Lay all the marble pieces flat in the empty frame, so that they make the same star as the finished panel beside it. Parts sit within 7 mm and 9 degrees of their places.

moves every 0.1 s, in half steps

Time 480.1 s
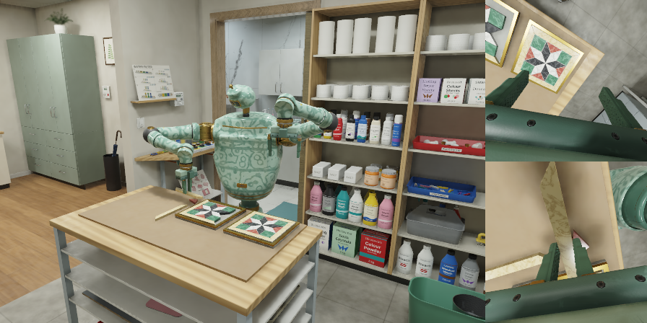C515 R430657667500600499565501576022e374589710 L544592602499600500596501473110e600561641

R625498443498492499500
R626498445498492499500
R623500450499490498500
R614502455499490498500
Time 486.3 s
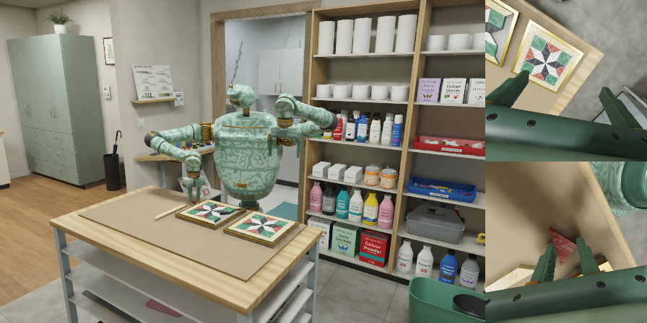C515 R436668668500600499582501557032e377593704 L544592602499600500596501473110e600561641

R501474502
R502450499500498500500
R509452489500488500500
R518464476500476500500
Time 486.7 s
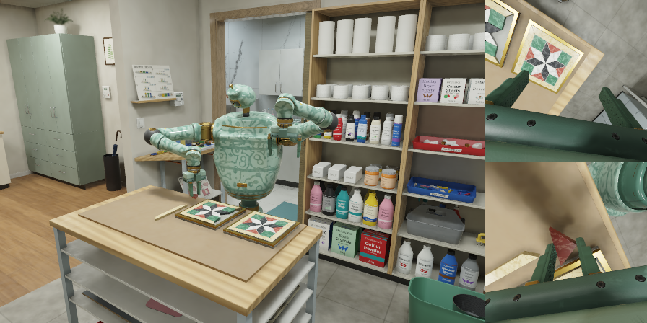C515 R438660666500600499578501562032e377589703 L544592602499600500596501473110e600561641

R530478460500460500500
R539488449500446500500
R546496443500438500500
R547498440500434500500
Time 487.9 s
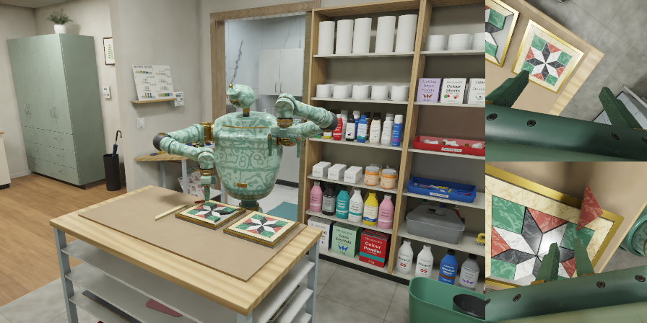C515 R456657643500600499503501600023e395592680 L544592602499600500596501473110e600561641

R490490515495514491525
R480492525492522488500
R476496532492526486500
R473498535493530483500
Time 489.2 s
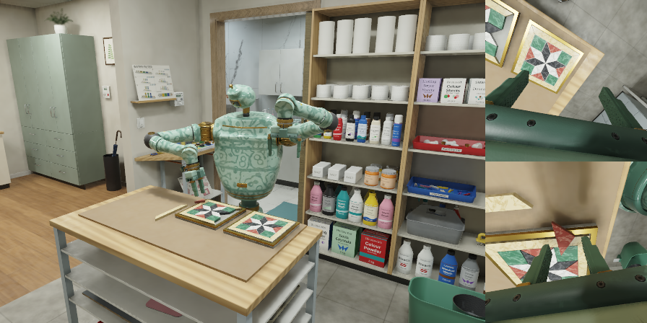C515 R445656657522596484544505590048e375595708 L544592602499600500596501473110e600561641

R502508499
R503514497499500498500
R505520496
R505522496
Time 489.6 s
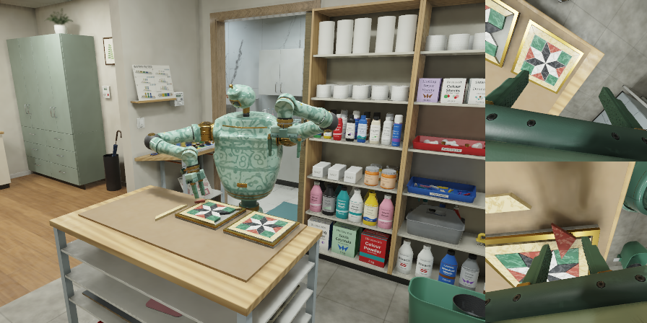C515 R446658656523596484544504589048e375597708 L544592602499600500596501473110e600561641

R505520496
R506516498
R504512499498502501500
hold
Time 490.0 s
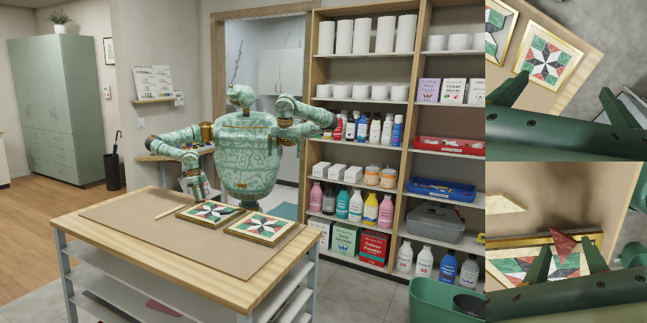C515 R447663655523596483545505589048e376600706 L544592602499600500596501473110e600561641

R501502502500500500500
hold
R500500500500500500477
hold
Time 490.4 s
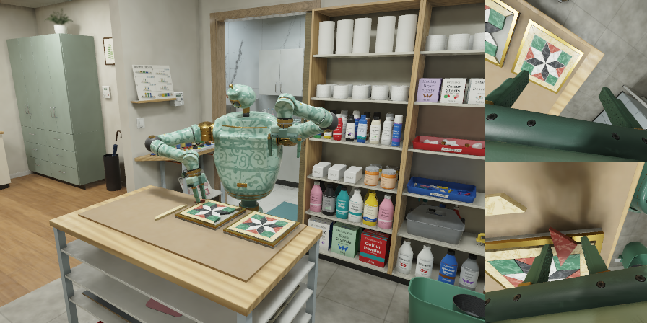C515 R447663655523596483545505589033e376600706 L544592602499600500596501473110e600561641

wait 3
R501498502500500500490
hold
hold
R500476500
R500456500501498502500
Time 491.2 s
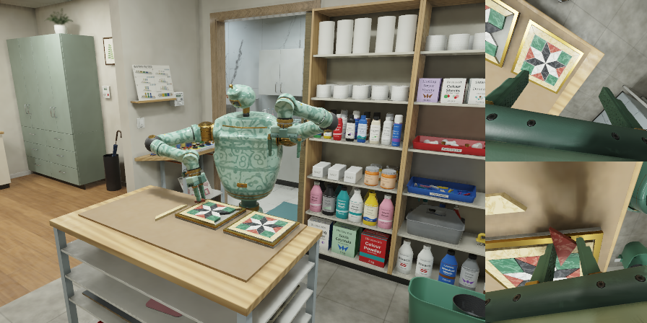C515 R447663655523596483545505589032e376599706 L544592602499600500596501473110e600561641

R506468492503490510500
R513490482507478519500
R522500469509466524500
R530500460509456524500
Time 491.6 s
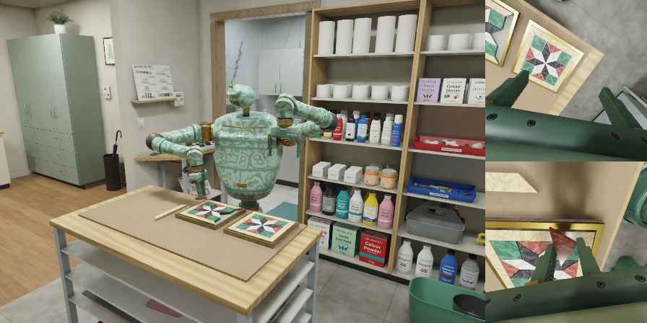C515 R450657651513599491529505595032e382595695 L544592602499600500596501473110e600561641

R537498454509448522500
R539498449508442521500
R541498447504442513500
R543500446501442504500
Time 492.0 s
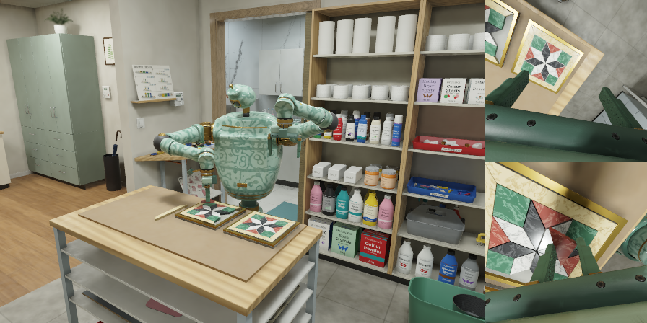C515 R458657640500600499487501599032e397593678 L544592602499600500596501473110e600561641

R545500445500442500500
R544498444498442499500
R544498444498442499500
R543500446498444499500
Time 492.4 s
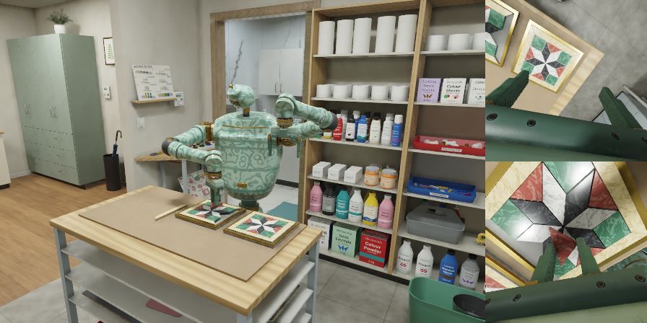C515 R467657629500600500450500586032e410597670 L544592602499600500596501473110e600561641

R540504451498448499500
R535508456498454499500
R525510466498466499500
R516512477498478499500
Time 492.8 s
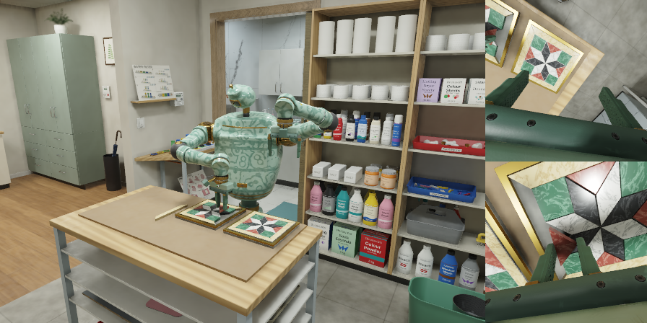C515 R476659618500600500420500560032e421601666 L544592602499600500596501473110e600561641

R507508488498488501500
R501504498
hold
hold
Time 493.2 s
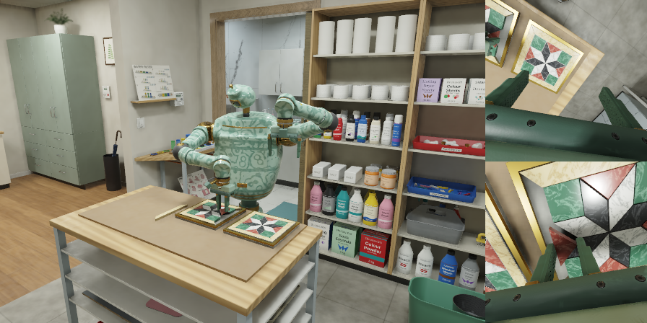C515 R477660616500600499417500555032e423602665 L544592602499600500596501473110e600561641

R501506502
R501512502499500498500
R500514500
R498514501
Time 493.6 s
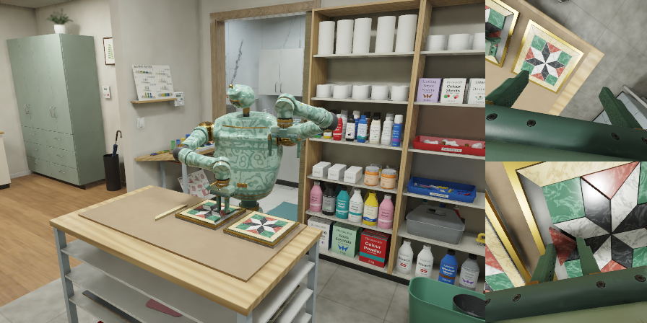C515 R477662616501600499417501556032e423604666 L544592602499600500596501473110e600561641

R497512503
R495508506
hold
R499500502500500500510
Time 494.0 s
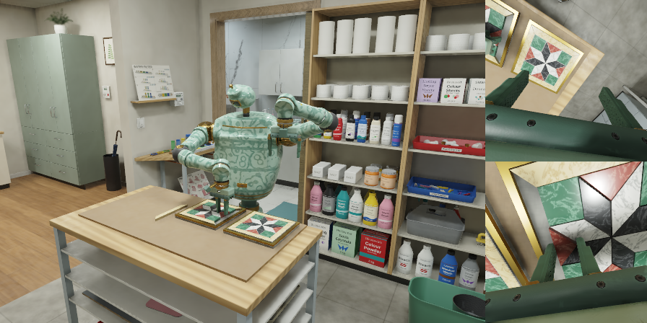C515 R476664617501600499417501555032e422605666 L544592602499600500596501473110e600561641

R500500500500500500507
hold
R501498502
hold
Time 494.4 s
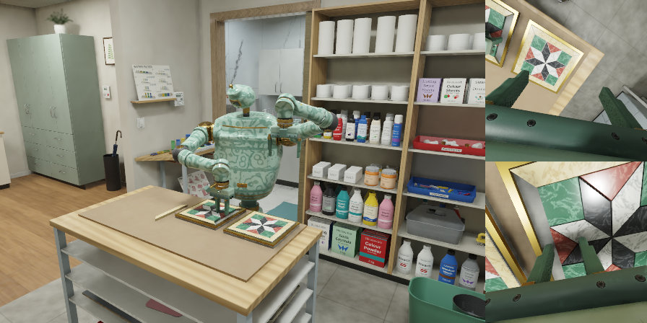C515 R476665617501600499417501555039e422605666 L544592602499600500596501473110e600561641

hold
hold
R500474500
R496452501
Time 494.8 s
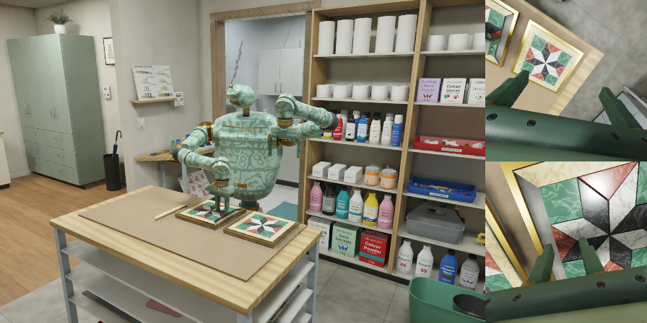C515 R476662617501600499417501556039e422604666 L544592602499600500596501473110e600561641

R477456507
R451472512500500500497
R420486519
R395496524
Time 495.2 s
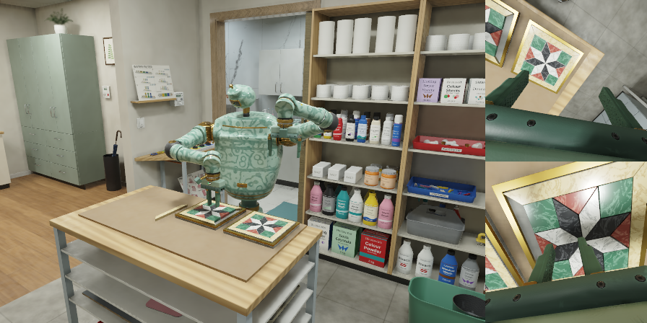C515 R463656620501600498417501555036e412600669 L544592602499600500596501473110e600561641

R379500529502502499500
R372500533
R370500533
R372500531
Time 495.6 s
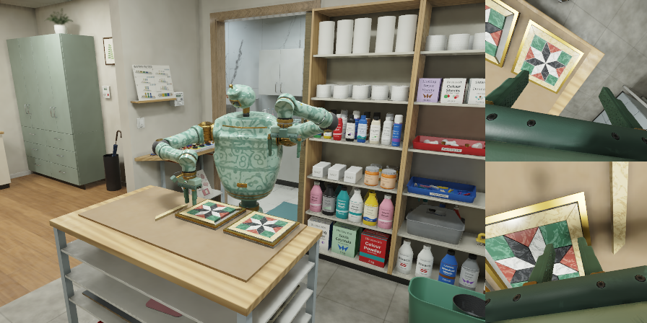C515 R434656627501600499417502556036e392600683 L544592602499600500596501473110e600561641

R381500528
R397498524
R423498520501502502500
R448500513
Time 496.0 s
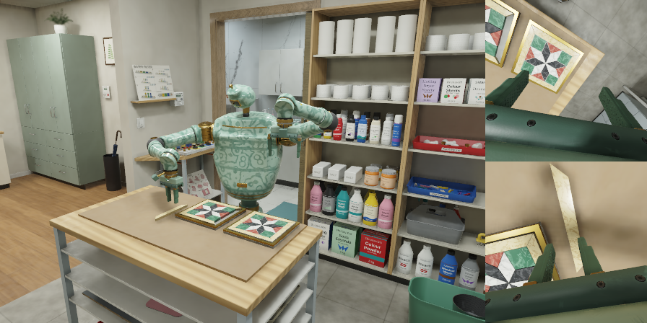C515 R414656631501600499418501557036e382600696 L544592602499600500596501473110e600561641

R473500506
hold
hold
hold
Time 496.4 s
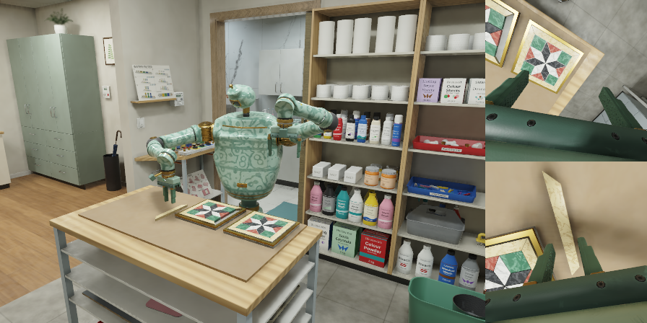C515 R412656632500600499418501557036e381600698 L544592602499600500596501473110e600561641

R501498502
R501502502
R501518502
R500538500
R500546500
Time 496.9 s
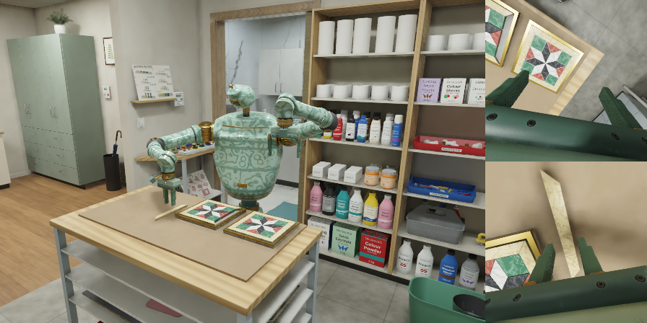C515 R412659632500600499418501557036e381602698 L544592602499600500596501473110e600561641

R501544502
R501532502
R501520502
R500510500
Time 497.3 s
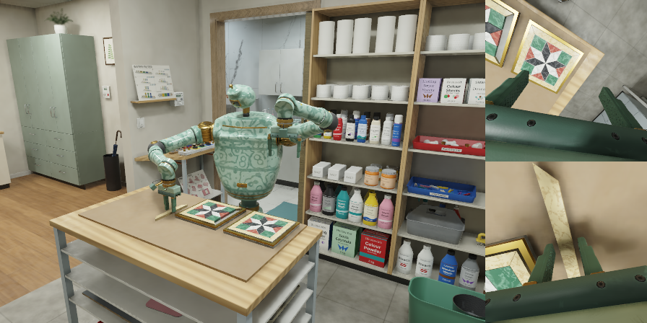C515 R412668632500600499418501557036e382606698 L544592602499600500596501473110e600561641

hold
hold
R501498502500500500477
hold
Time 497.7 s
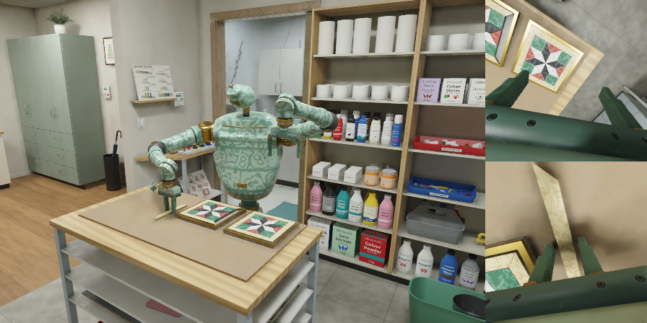C515 R412668632500600499418501557025e382607698 L544592602499600500596501473110e600561641

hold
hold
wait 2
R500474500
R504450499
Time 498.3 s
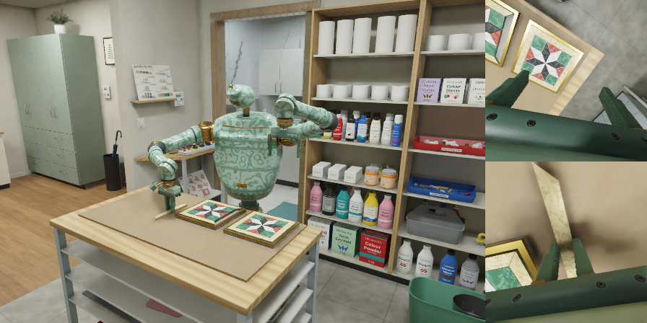C515 R412666632500600499418501557022e382606698 L544592602499600500596501473110e600561641

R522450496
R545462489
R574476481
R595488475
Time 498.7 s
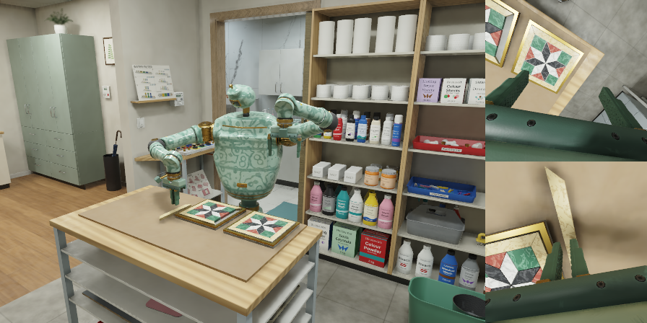C515 R421658629500600499418501557013e385602692 L544592602499600500596501473110e600561641

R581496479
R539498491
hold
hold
